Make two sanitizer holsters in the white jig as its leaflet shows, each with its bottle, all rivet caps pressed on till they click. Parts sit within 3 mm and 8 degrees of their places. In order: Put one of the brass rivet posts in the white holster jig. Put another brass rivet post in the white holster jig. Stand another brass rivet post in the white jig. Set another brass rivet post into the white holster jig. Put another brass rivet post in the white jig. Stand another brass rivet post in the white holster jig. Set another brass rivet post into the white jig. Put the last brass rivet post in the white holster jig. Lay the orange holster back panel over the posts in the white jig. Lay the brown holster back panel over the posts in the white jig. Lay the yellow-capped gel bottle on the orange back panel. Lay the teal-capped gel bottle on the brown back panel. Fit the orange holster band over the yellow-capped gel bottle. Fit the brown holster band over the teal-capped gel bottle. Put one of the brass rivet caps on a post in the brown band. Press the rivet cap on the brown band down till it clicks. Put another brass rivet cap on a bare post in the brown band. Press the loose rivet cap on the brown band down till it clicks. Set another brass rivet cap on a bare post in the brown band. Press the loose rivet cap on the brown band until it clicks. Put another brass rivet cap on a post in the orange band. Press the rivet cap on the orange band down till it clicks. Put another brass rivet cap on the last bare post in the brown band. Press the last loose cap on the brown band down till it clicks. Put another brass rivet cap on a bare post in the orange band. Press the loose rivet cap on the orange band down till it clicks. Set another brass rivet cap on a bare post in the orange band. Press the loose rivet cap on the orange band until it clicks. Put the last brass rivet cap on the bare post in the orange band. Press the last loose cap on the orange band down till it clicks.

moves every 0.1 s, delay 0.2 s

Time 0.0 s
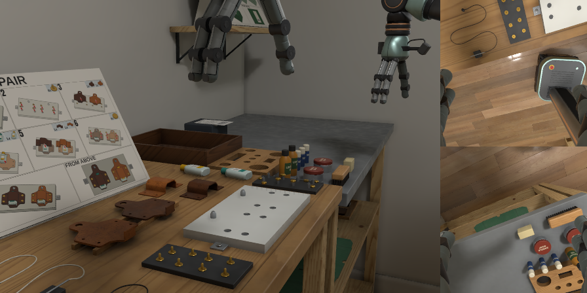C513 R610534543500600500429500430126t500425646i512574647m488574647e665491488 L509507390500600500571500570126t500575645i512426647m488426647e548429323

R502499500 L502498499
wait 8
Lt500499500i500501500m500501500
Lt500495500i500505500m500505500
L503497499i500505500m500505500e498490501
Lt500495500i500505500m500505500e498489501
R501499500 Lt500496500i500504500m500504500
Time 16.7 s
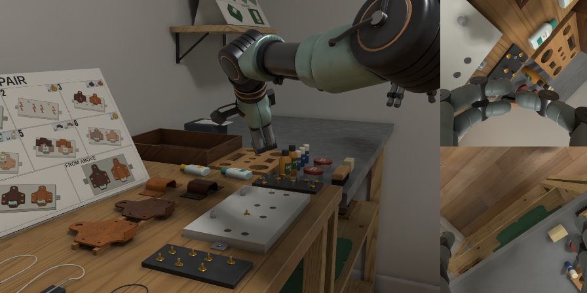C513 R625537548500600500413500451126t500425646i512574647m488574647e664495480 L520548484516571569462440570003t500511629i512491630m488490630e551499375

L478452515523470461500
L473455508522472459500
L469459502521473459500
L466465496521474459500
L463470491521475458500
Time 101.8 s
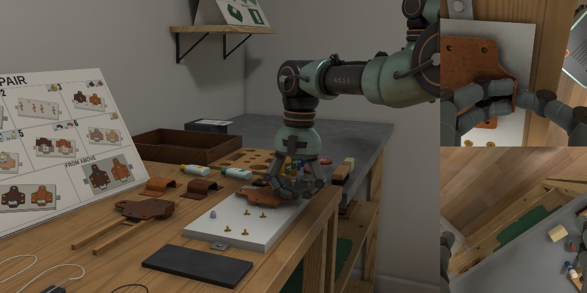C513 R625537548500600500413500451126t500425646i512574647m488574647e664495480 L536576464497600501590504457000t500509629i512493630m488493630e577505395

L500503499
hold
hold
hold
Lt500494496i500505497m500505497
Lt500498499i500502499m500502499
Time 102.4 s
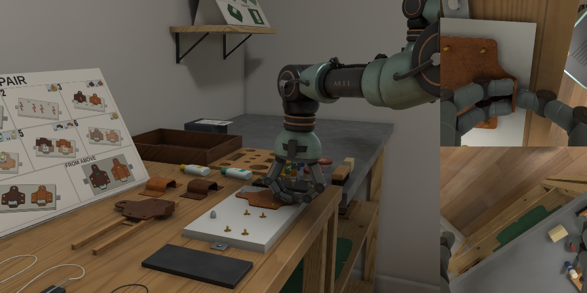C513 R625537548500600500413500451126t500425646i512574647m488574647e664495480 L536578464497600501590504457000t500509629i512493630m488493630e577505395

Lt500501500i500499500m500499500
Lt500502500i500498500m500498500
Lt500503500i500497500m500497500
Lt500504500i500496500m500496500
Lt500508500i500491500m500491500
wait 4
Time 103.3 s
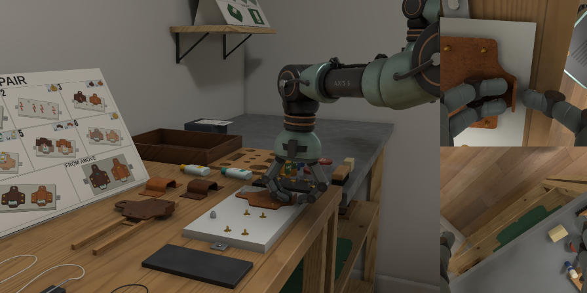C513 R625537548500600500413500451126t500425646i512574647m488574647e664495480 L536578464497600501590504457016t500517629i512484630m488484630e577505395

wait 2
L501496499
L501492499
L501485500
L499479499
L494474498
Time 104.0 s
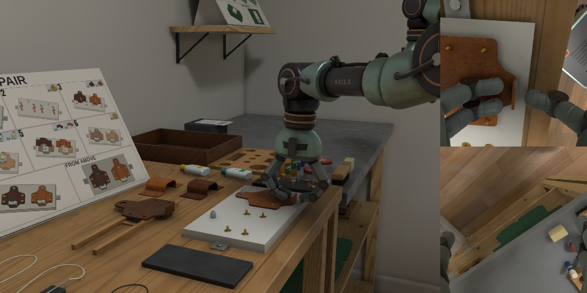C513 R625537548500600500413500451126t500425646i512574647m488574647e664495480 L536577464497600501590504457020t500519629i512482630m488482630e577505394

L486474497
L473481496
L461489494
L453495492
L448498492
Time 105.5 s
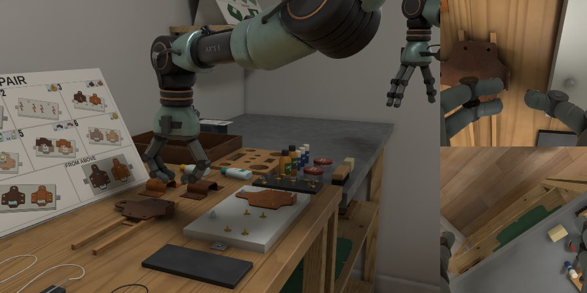C513 R625537548500600500413500451126t500425646i512574647m488574647e664495480 L478565456497600501590503457020t500519629i512482630m488482630e535490399

hold
hold
L501504499
L501509499
L501513498
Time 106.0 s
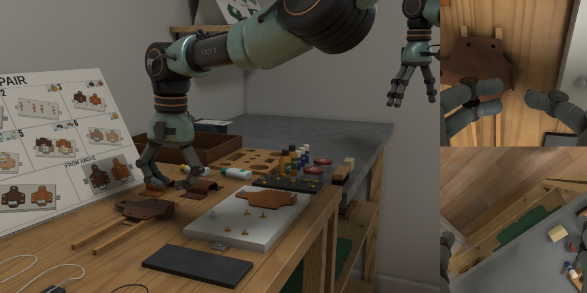C513 R625537548500600500413500451126t500425646i512574647m488574647e664495480 L477567455497600501590504457020t500519629i512482630m488482630e534489400

L500514498
L501513498
L501512499
L501509500
L501506500
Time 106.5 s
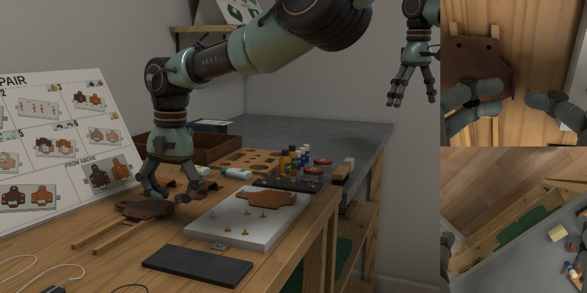C513 R625537548500600500413500451126t500425646i512574647m488574647e664495480 L476574455497600501590503457020t500519629i512482630m488482630e534489403

L501504499
L501502499
hold
hold
L502499499
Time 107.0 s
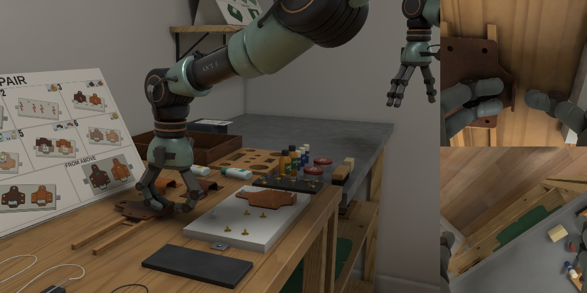C513 R625537548500600500413500451126t500425646i512574647m488574647e664495480 L476579455497600501590504457020t500519629i512482630m488482630e534488406

hold
L501499499
hold
Lt500494500i500505500m500505500
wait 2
Lt500497500i500505500m500505500
Lt500498500i500505500m500505500
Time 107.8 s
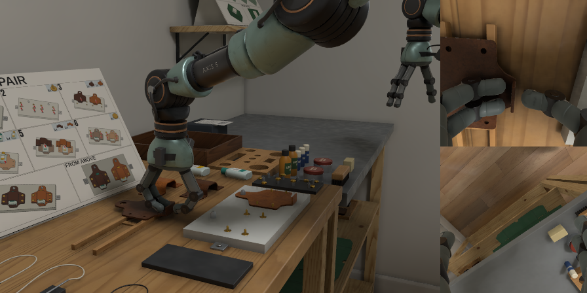C513 R625537548500600500413500451126t500425646i512574647m488574647e664495480 L476579455497600501590504457013t500515629i512485630m488485630e534488407

Lt500497500i500505500m500505500
Lt500497500i500505500m500505500
Lt500496500i500505500m500505500
Lt500501500i500502500m500502500
Lt500498497i500502498m500502498
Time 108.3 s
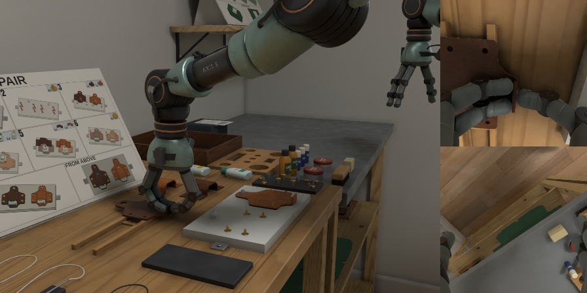C513 R625537548500600500413500451126t500425646i512574647m488574647e664495480 L476579455497600501590504457003t500511629i512491630m488491630e534488407

Lt500494495i500504496m500504496
Lt500491494i500506496m500506496
L502497499i500505497m500505497
L502495499t500492496i500506497m500506497
L501491499
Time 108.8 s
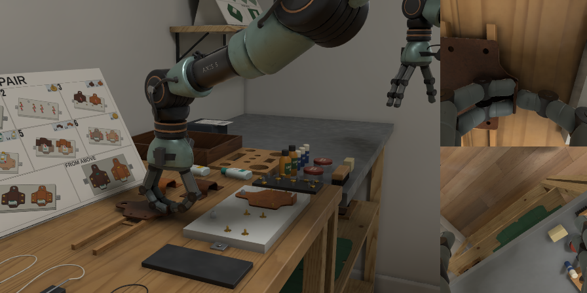C513 R625537548500600500413500451126t500425646i512574647m488574647e664495480 L476579455497600501590504457000t500510628i512494629m488494629e534488407

L501483499
L505479497
L512481494
L522486490
L531491485
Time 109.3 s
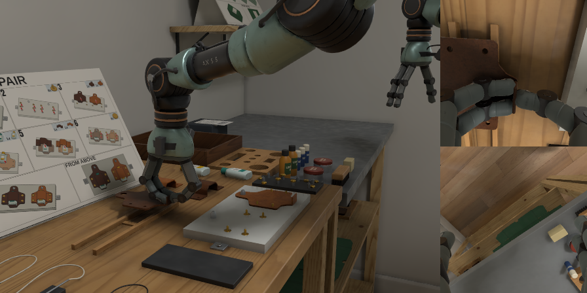C513 R625537548500600500413500451126t500425646i512574647m488574647e664495480 L476574454496600501590504457000t500509628i512494630m488494630e535490401

L540496481500501500500
L546498479
L547499479
L544500479
L535502483
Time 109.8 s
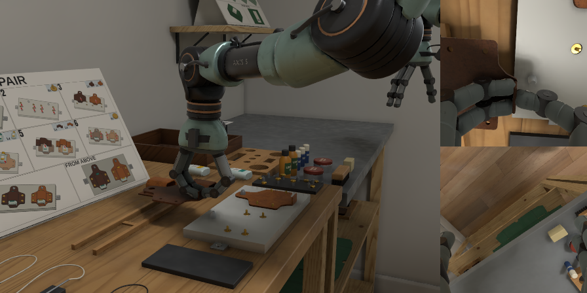C513 R625537548500600500413500451126t500425646i512574647m488574647e664495480 L491569447496600501590504456000t500509628i512494630m488494630e544497383

L523505489
L512505495
L505502498
hold
hold
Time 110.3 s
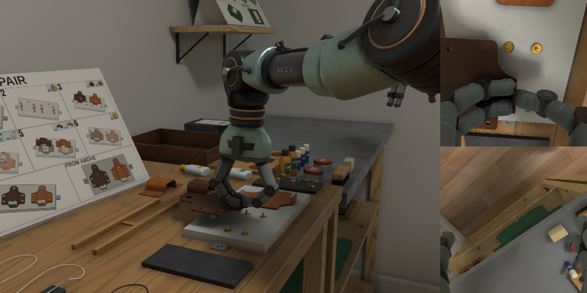C513 R625537548500600500413500451126t500425646i512574647m488574647e664495480 L510571439496600502590504456000t500509628i512494630m488494630e553499371

hold
L507500496
L513502493
L520504490
L523504489
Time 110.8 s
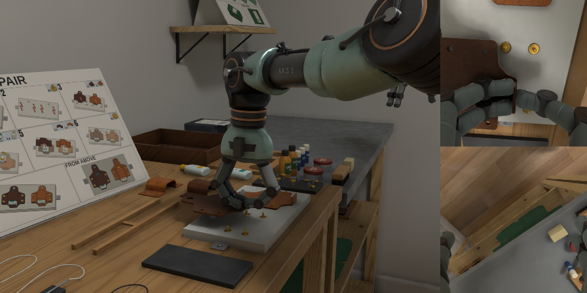C513 R625537548500600500413500451126t500425646i512574647m488574647e664495480 L510571439497600501590504456000t500509628i512494630m488494630e553499370

L520503490
L515502493
L508503496
L503504498
L501504500
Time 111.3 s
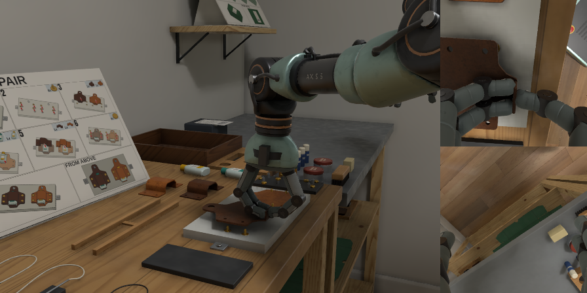C513 R625537548500600500413500451126t500425646i512574647m488574647e664495480 L521573434497600502590504456000t500509628i512494630m488494630e560500364

L501503500
L501503499
L501503499
L501503500
L501503500
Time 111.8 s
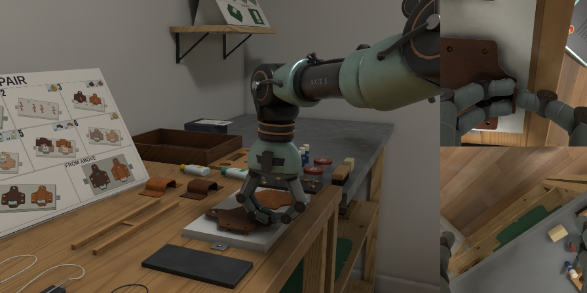C513 R625537548500600500413500451126t500425646i512574647m488574647e664495480 L521576434497600501590504456000t500509628i512494630m488494630e562500365

hold
hold
hold
Lt500496498i500503498m500503498
L500498499t500501500i500501500m500501500
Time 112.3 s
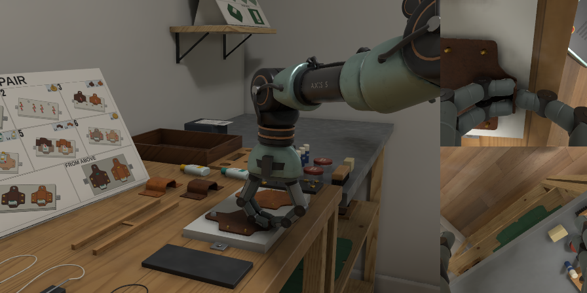C513 R625537548500600500413500451126t500425646i512574647m488574647e664495480 L521577434497600502590504456000t500509628i512494630m488494630e562501365

L500497499t500502500i500499500m500499500
L501494499t500503500i500497500m500497500
L502486499t500503500i500496500m500496500
L501477499t500507500i500491500m500491500
L501470499t500515501i500481500m500481500
L501469499t500520503i500472501m500472501
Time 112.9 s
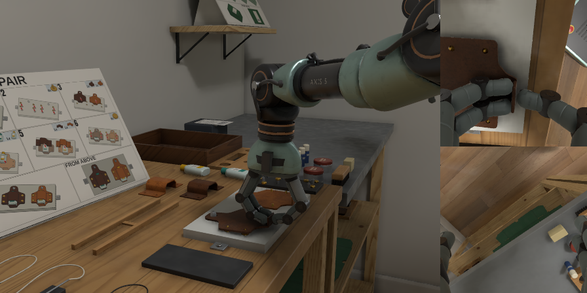C513 R625537548500600500413500451126t500425646i512574647m488574647e664495480 L521575434497600501590504456005t500512629i512490630m488490630e561500364

L501480500i500482501m500481501
Lt500509501i500492501m500492501
L501498500t500503500i500500501m500500501
hold
hold
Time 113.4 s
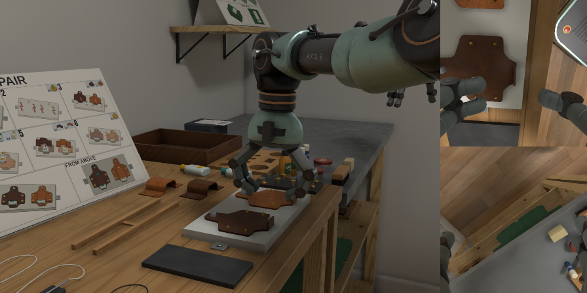C513 R625537548500600500413500451126t500425646i512574647m488574647e664495480 L521564433496600502590504456051t500533632i512465631m488465632e558498361

B507500496
B520499488
B534497479
B545496473
B552495470
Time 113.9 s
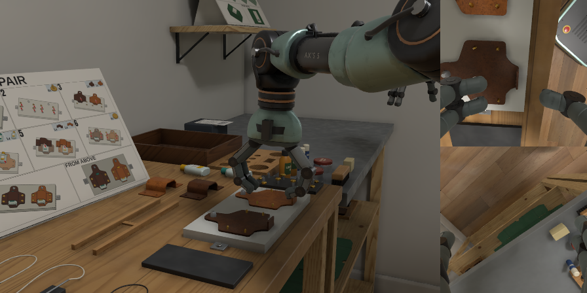C513 R627536550500600501412500452126t500425646i512574647m488574647e663495483 L521563437496600502589504455051t500534631i512466632m488466632e555498365

B555495468
B552495468
B546496471
B538496476
B526498484
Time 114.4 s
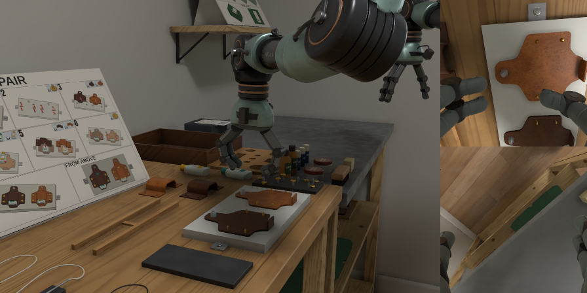C513 R631538576500600500408500461126t500425646i512574647m488574647e662495505 L515564474497600501584503446051t500534631i512466632m488466632e542498400

B511499493
hold
hold
hold
hold
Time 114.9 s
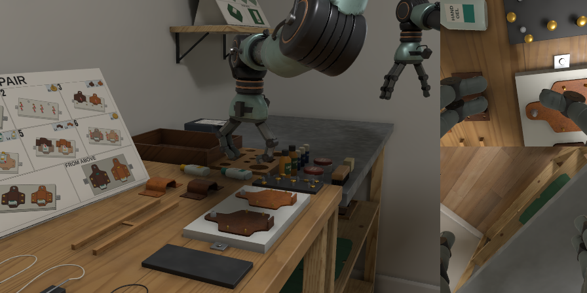C513 R637538589500600499406500467126t500425646i512574647m488574647e663495514 L514564495497600501581503441051t500534631i512466632m488466632e537498415

hold
hold
hold
L501499497
hold
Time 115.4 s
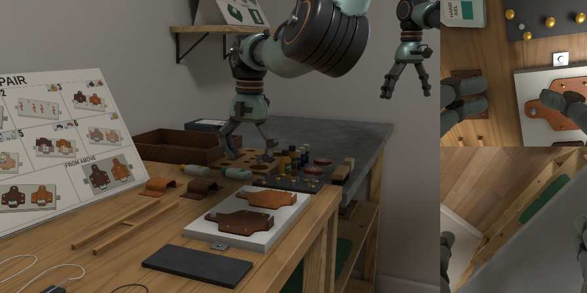C513 R637537588500600500406500467126t500425646i512574647m488574647e663495515 L514564494497600502581504441051t500534631i512466632m488466632e537498416

L500499499
L496499507500495500500
L490499515500488500500
L483499523500478499500
L478499528500468499500
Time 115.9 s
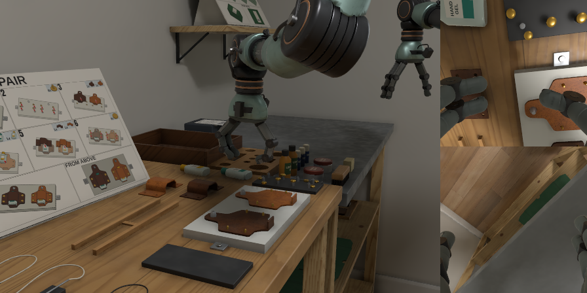C513 R637537588500600500406500467126t500425646i512574647m488574647e663495514 L513564494497600502582504443051t500534631i512466632m488466632e537498417

L477498529500462499500
L479498527500461500500
L479498526500461500500
L480498525500461499500
L480499525501460499500
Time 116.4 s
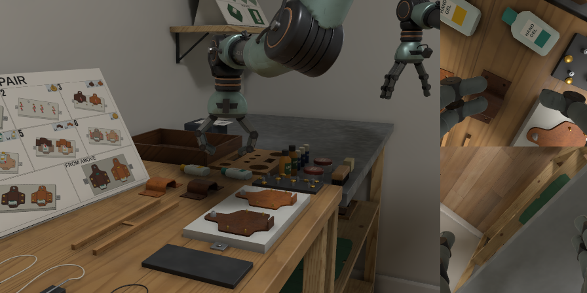C513 R637537588500600500406500467126t500425646i512574647m488574647e663495514 L502564509498600500600502497051t500534631i512466632m488466632e532499435

L479499526501461500500
L478499528501463500500
L478500529501466500500
L483505522500475500500
L490510513500485500500
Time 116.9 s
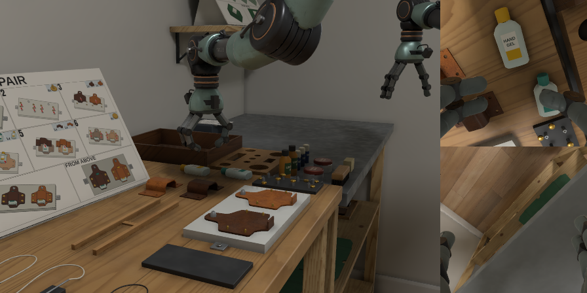C513 R637537588500600500406500467126t500425646i512574647m488574647e663495514 L491564522500600500581500559051t500534631i512466632m488466632e528495454

L496508505501493501500
L500502500
hold
hold
L500504499
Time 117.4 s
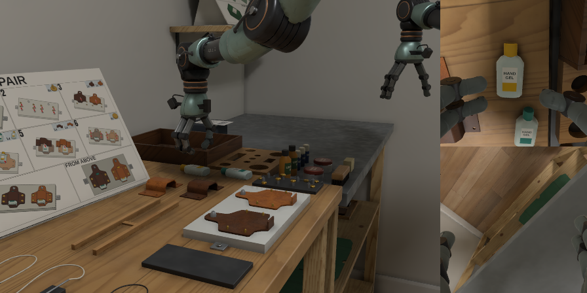C513 R637537588500600500406500467126t500425646i512574647m488574647e663495514 L485567530500600500557500582051t500534631i512466632m488466632e526491464

L499511498
L498515498500499500500
L498515498
L499516498
R501499499 L500516498
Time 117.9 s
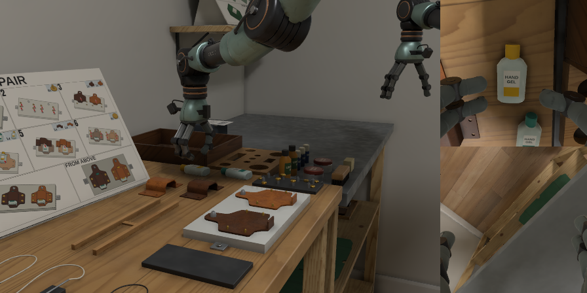C513 R637537588500600500406500467126t500425646i512574647m488574647e663495514 L484571530500600500557500582051t500534631i512466632m488466632e526490465

L501513499
L501509499
L501506500
L502504499
hold
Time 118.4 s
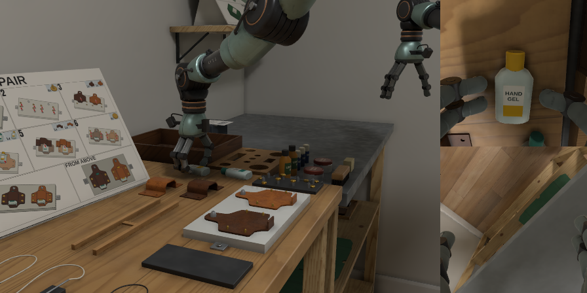C513 R637537588500600500406500467126t500425646i512574647m488574647e663495514 L484580530500600500556500583051t500534631i512466632m488466632e526488470

hold
hold
hold
Lt500496498i500505498m500505498
Lt500495498
Li500505499m500505499
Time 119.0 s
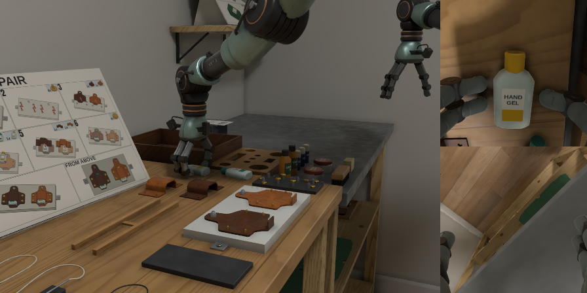C513 R637537588500600500406500467126t500425646i512574647m488574647e663495514 L484581530500600500556500583051t500534631i512466632m488466632e526487471

Li500505500m500505500
Lt500493500i500505500m500505500
Li500505500m500505500
Lt500496500i500505500m500505500
Lt500501499i500502499m500502499
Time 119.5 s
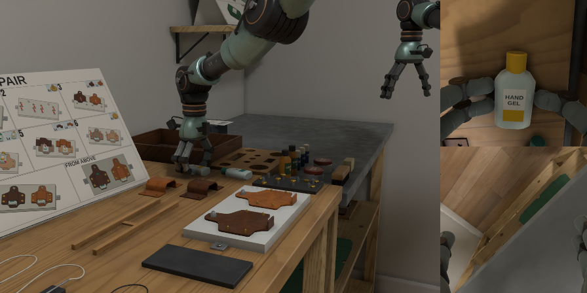C513 R637537588500600500406500467126t500425646i512574647m488574647e663495514 L484581530500600500556500583036t500527630i512474631m488474631e526487471

Lt500499498i500503498m500503498
L501499499t500497498
Lt500495498i500503499m500503499
L501496499
L501493499t500496499
L501486499
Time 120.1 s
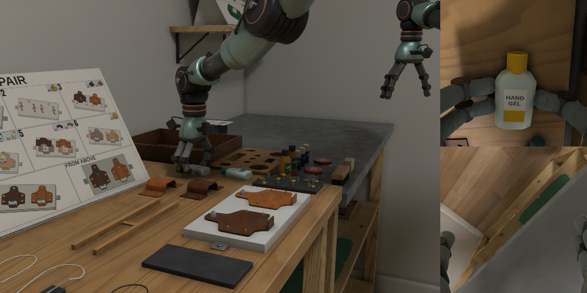C513 R637537588500600500406500467126t500425646i512574647m488574647e663495514 L484581530500600500556500583034t500527629i512476630m488476630e526487471

L501479498
L504472494500499500500
L508469489
L515476478500499500500
L522486468500498500500
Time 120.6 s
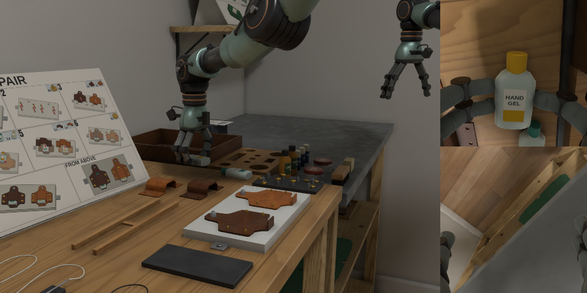C513 R637537588500600500406500467126t500425646i512574647m488574647e663495514 L484573529500600501556500583034t500527629i512475630m488475631e526491465

L527493460
L530497458500497499500
L531499457500497499500
L531499457499497499500
L530499457499497500500
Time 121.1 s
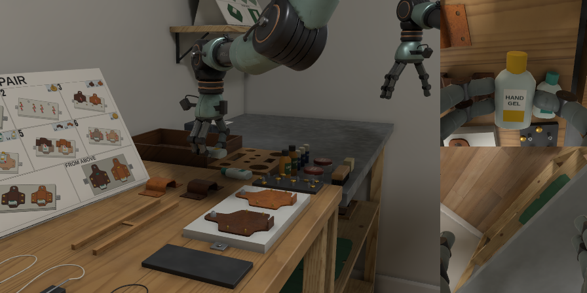C513 R637537588500600500406500467126t500425646i512574647m488574647e663495514 L496566513500600501553500585034t500527629i512475630m488475631e529498440

L529500458500496500500
L530500458500496499500
L530499457500497499500
L529499458500497500500
L529501458
